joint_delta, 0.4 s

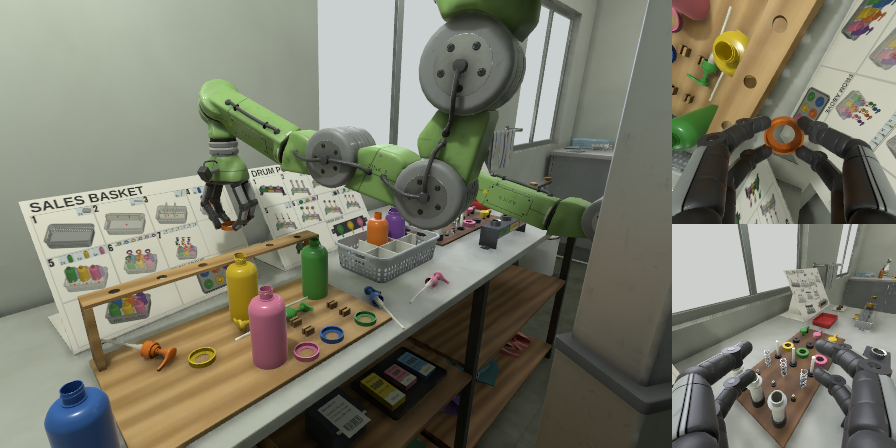R joints -29 -29 71 59 97 66 -42, 627 -109 1036, 90 -36 -24, -37 -93 0, 68, tips 18 -42 147, 18 42 147, -18 42 146, -18 -42 147. L joints 43 12 79 22 119 148 -43, 443 539 1026, -1 0 -100, 49 87 0, 27, tips 19 21 146, 18 -22 146, -18 -21 146, -18 22 146. Torso joints 734. Base. Camera -375 493 1276, 92 -22 -31, -23 -97 0

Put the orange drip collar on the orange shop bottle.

R500509477518502502495501i500500500m500500500r500500500 L387516518442550440385485t500493497i500511496m500510497r500490497 T503 B500500500
